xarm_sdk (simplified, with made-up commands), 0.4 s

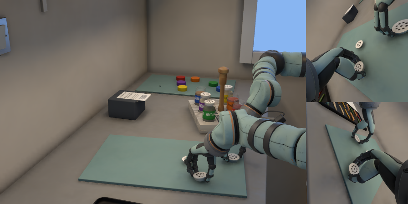R 498 131 23, 1 1 -100, 79 61 1, 34, tips 12 16 104, 20 62 106, 5 63 105. L 569 258 22, 1 -1 -100, -87 50 -2, 30, tips 13 -19 104, 20 -60 105, 6 -62 105. Base. Camera 444 1078 530, 28 -90 -35, -96 -30 -1
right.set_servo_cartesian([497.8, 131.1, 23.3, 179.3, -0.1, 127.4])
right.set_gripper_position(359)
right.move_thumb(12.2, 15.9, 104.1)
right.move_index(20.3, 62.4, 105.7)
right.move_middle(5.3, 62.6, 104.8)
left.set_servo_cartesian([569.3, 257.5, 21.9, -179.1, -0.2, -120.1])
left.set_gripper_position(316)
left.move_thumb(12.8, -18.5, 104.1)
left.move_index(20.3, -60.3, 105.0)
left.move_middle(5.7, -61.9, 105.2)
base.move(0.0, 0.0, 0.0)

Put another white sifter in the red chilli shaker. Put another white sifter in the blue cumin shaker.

right.set_servo_cartesian([517.0, 129.0, 35.6, 179.4, 0.0, 125.0])
right.set_gripper_position(331)
right.move_thumb(13.2, 17.9, 104.1)
right.move_index(20.2, 61.9, 105.7)
right.move_middle(5.3, 62.2, 104.7)
left.set_gripper_position(299)
left.move_thumb(12.8, -19.5, 104.1)
left.move_index(19.3, -60.2, 105.0)
left.move_middle(5.7, -60.9, 105.2)
